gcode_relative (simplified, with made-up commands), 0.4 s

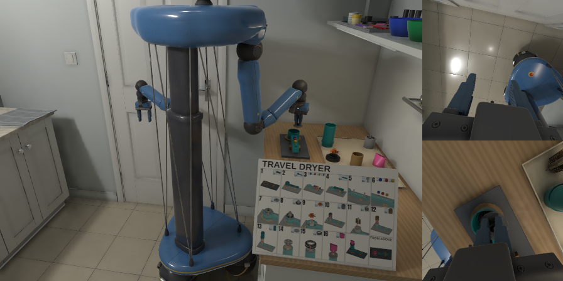R 444 -326 938, 27 4 -96, 20 -98 2, 10. L 80 564 849, 0 0 -100, 50 -87 0, 56. Base. Camera -1067 -945 1547, 70 58 -42, 64 -77 0

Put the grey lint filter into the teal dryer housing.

T1 G91 G1 X-5.1 Y14.0 Z-47.8 A0.6 B1.3 C2.0 S0.0
